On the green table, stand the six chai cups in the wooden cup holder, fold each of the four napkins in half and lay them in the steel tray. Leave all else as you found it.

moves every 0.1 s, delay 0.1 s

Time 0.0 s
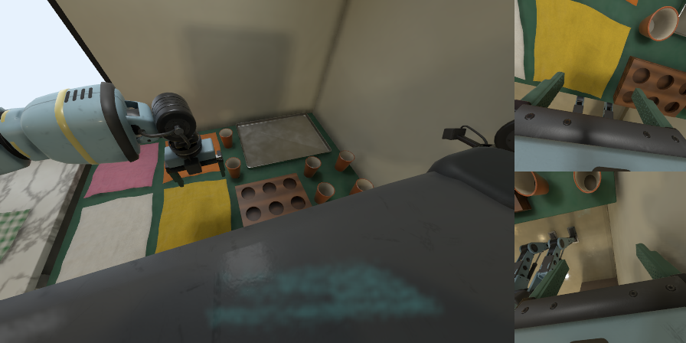C554 R604596299500600501596500529110e617480254 L458606320500600499596501530110e395536280

hold
B500502500
B500508500
B500516500
B500523500
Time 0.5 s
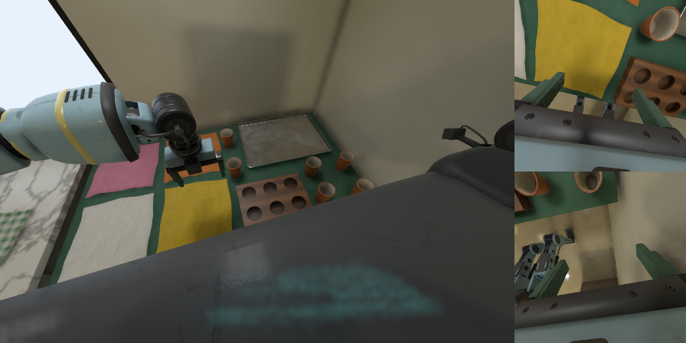C554 R604596299499600500596500529110e617480254 L458606320499600499596501530110e395536280

B500528500
B500531500
B500532499
B500531499
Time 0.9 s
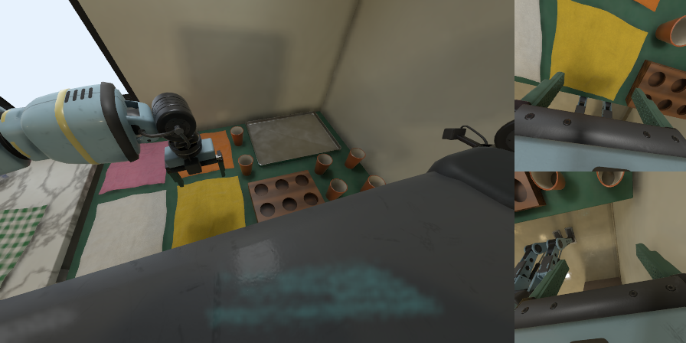C554 R604596299500600501596500529110e619480254 L458606320500600499596501530110e397536280

B500529500
B500524500
B500517500
B500509500
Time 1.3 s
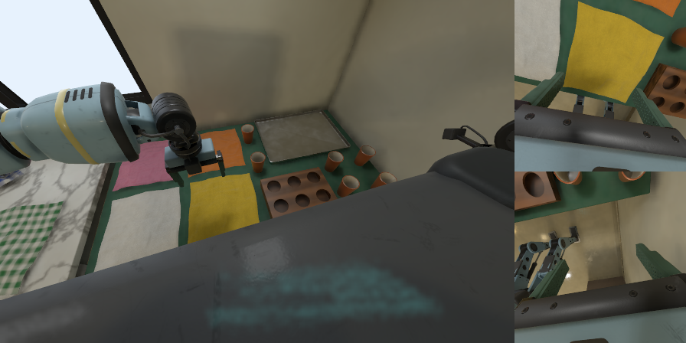C554 R604595299500600501596500529110e619480254 L458606321500600499596500530110e396536280

hold
hold
hold
hold
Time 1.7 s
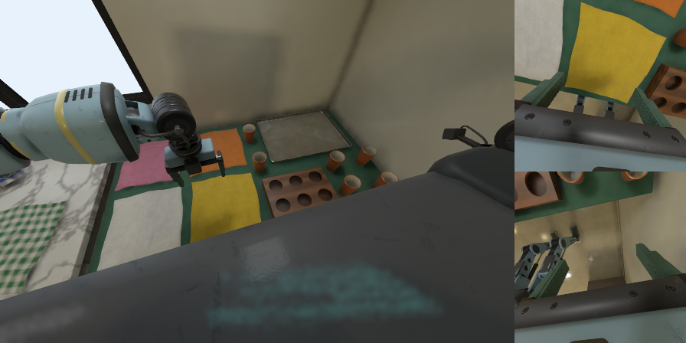C554 R604596299500600501596500529110e617480253 L458606320500600499596501530110e394536280

hold
hold
hold
R498502504500503500480e503503504
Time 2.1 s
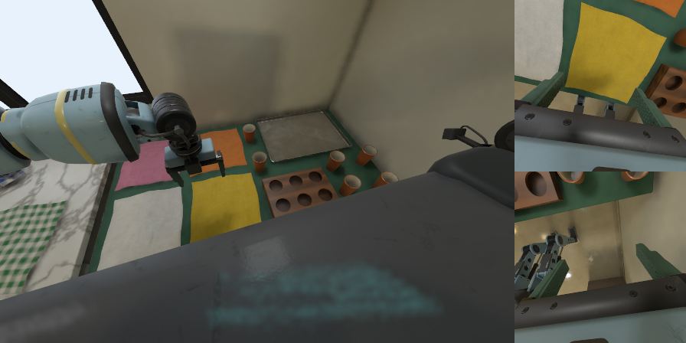C554 R604596299500600501596500529110e617480254 L458606320500600499596501530110e395536280

R495504509500506500500e506507509
R491507515500509500500e509512515
R489509520500512500500e512517519
R487510524500515500500e513520523
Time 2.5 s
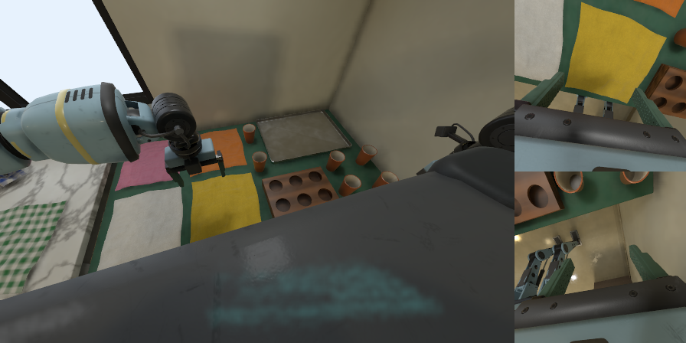C554 R601598304500600501598500519090e620483257 L458606320500600499596501530110e395536280

R485510527500517500500e508518529
R485511527500517500500
R485512527500517500500
R485512527500517500500
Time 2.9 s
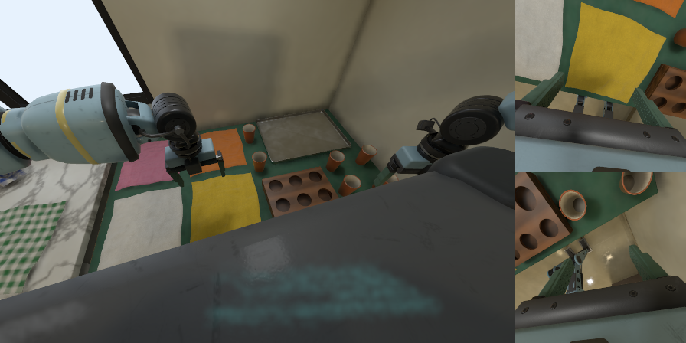C554 R595603316500600500600500494090e623490269 L458606321500600499596501530110e395536280

R485513527500517500500
R486518526500517500500
R488523524501516500500e491517533
R490527520501514500500
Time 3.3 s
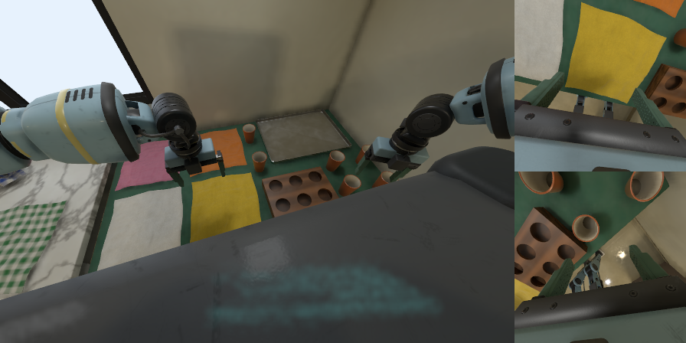C554 R589610327500600499595500469090e622498283 L458606321500600499596501530110e395536280

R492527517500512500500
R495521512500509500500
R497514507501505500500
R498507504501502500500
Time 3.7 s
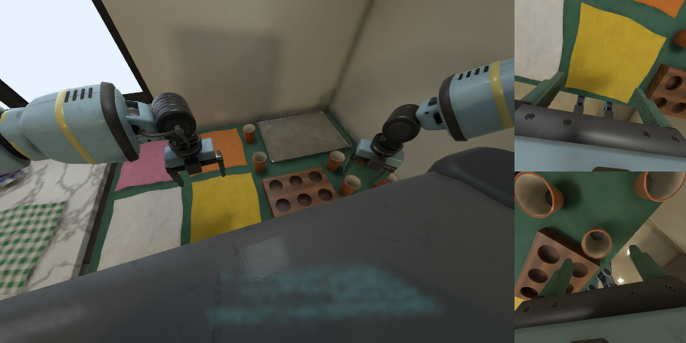C554 R586620333500600499589499454090e618505295 L458606320500600499596501530110e395536280

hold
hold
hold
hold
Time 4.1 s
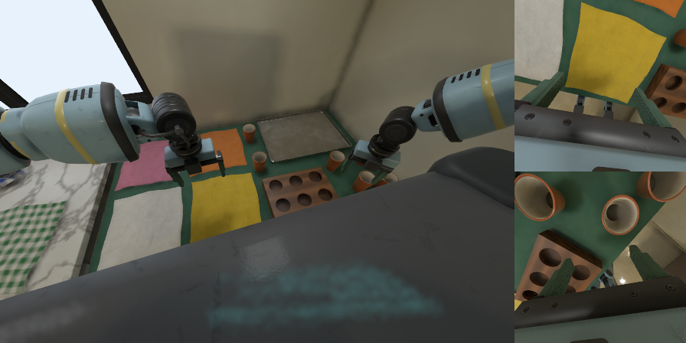C554 R585621334500600500588500453090e618507296 L458606320500600499596501530110e395536280

R504501501500503500492
R508502503500505500500
R512503504500508500500
R515504505500510500500
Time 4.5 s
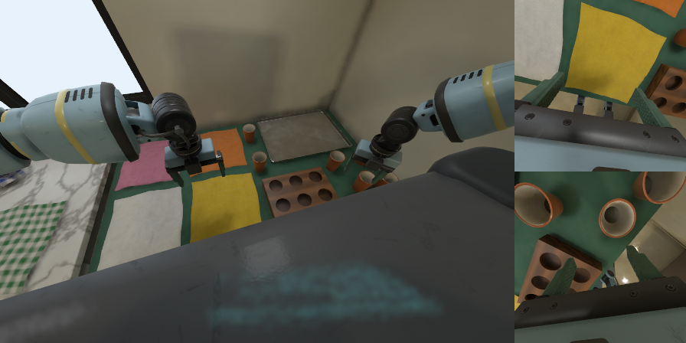C554 R588621335500600500586500449082e618507296 L458606320500600499596500530110e395536280

R516505506500511500500
R516505506500511500500
R514508505500510500500
R511511504501507500500
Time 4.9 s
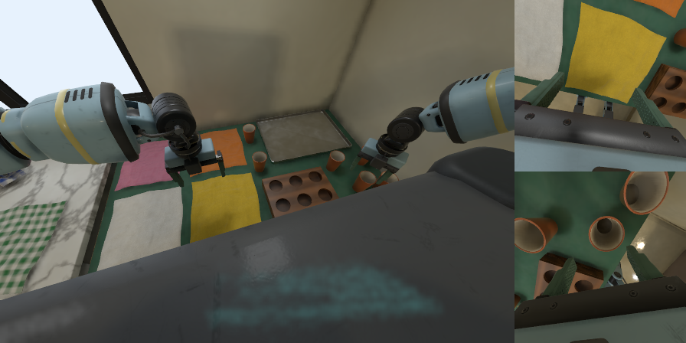C554 R594623337500600500576500436082e621510295 L458606320500600499596500530110e395536280

R506516502501504500500
R502520501e496511511
R500522501
R500521500
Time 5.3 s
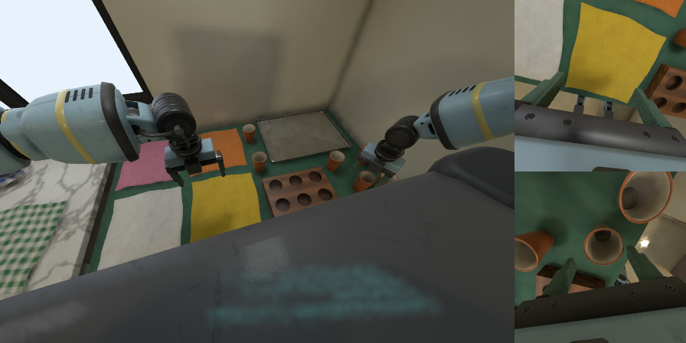C554 R597631338500600500573500431082e621514297 L458606321500600499596501530110e395537280

R500518499
R500513500500500500500
R500507501
hold
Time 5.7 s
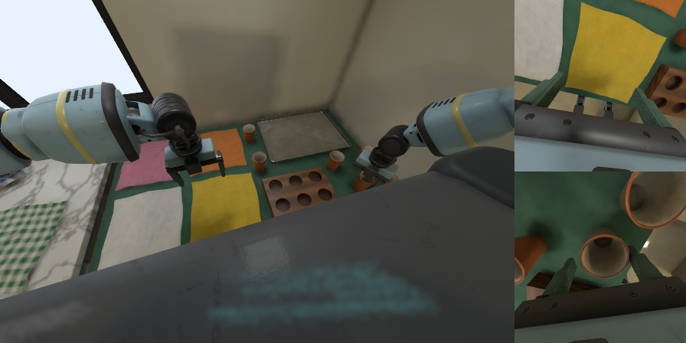C554 R597638338500600500573500432082e620519301 L458606321500600499596501530110e395536280

hold
hold
R504500500
R508500501
R510500502
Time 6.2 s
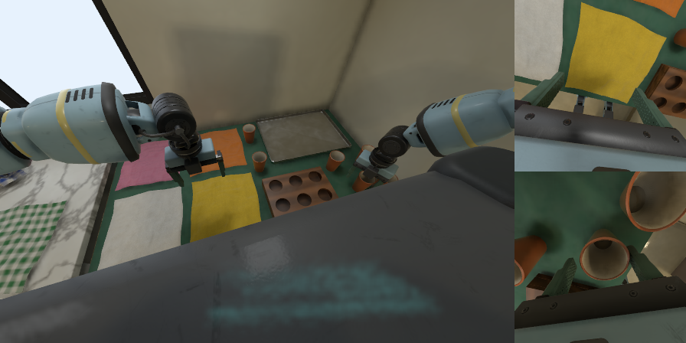C554 R598638338500600500573500432082e620520301 L458606321500600499596500530110e395536280

R509499502
R505499501
hold
hold
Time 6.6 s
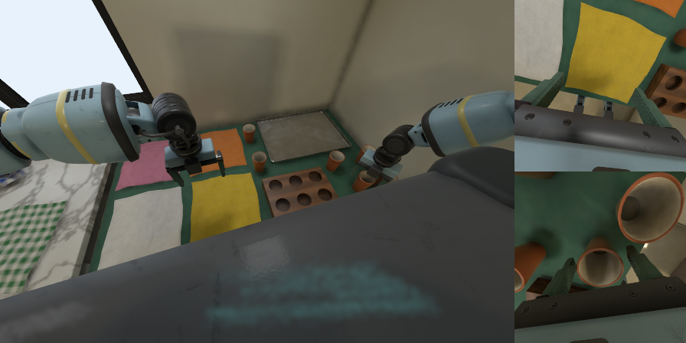C554 R601638339500600500573500432082e622520299 L458606321500600499596501530110e395536280

R500501500500500500497
hold
R500500500500500500497
hold
R500500500500500500497
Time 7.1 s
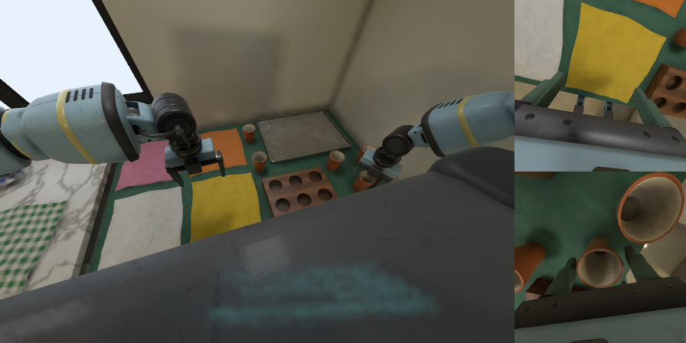C554 R601638339500600500573500432076e622521299 L458606321500600499596501530110e395536280

R500500500
R500500500500500500497
hold
R500500500500500500497
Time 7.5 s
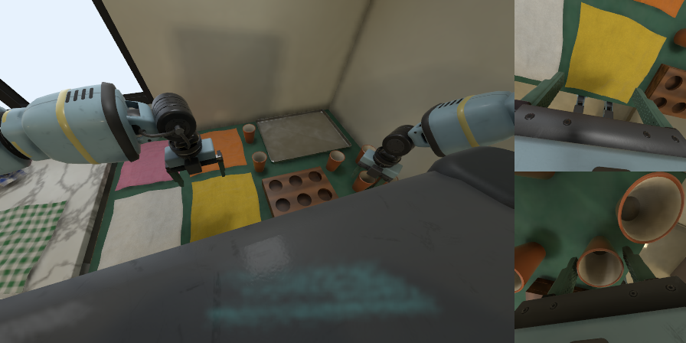C554 R601638339500600500573500432070e622521299 L458606321500600499596501530110e395536280

hold
R500500500500500500497
hold
R500500500500500500497
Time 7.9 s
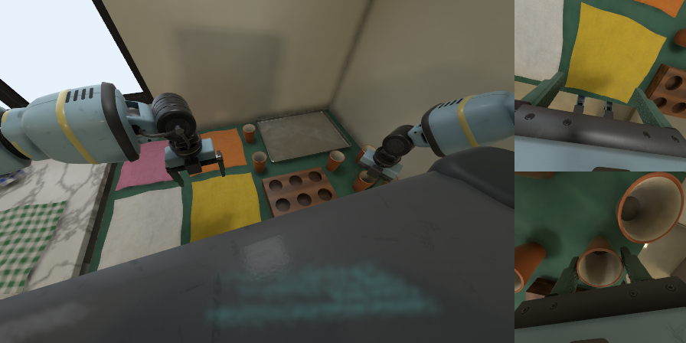C554 R601638339500600500573500432064e622521299 L458606321500600499596501530110e395536280

hold
R500500500500500500497
hold
R500500500500500500497
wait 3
R500493500
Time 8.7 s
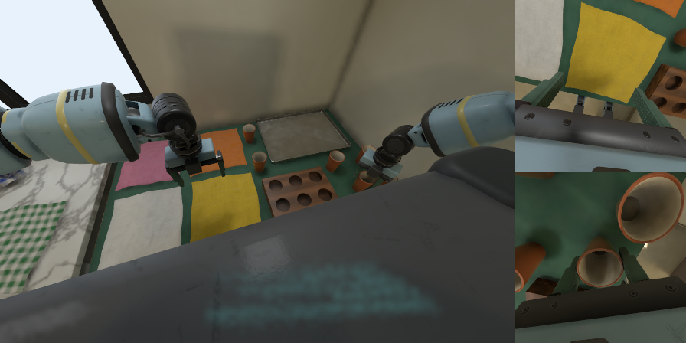C554 R601638339500600500573500432059e622521299 L458606321500600499596501530110e395536280

R500485500
R500476500
R500469500e501479488
R497468499499500500500e499478489
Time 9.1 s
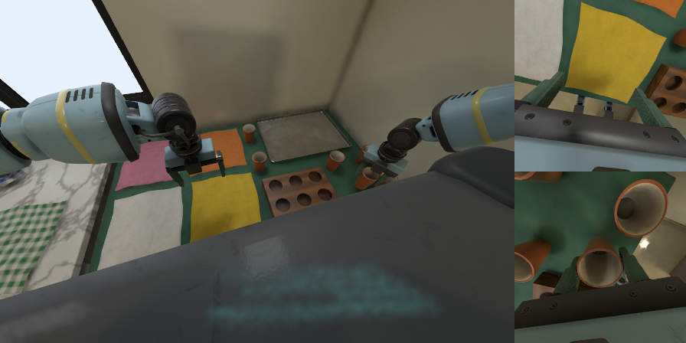C554 R601631339500600500573500432059e623517296 L458606321500600499596501530110e395536280

R492472498
R481481494
R469490490
R461496488
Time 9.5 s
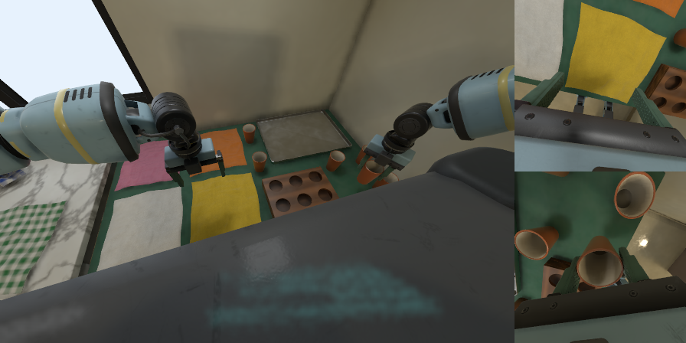C554 R595620337500600500573500432059e622508292 L458606320500600499596501530110e395536280

R458498488
R458499487e474488519
R458499487e471490520
R456499487e480499517
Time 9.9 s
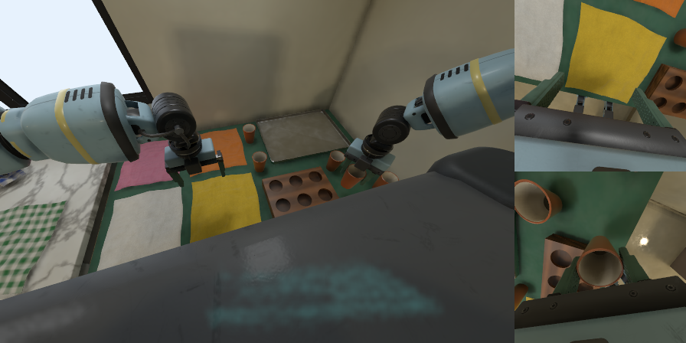C554 R577619331500600499573500432059e613503299 L458606320500600499596501530110e395536280

R457500487e490509514
R458498487e489510514
R458500486e490515516
R457498488e490518516 Le501500500
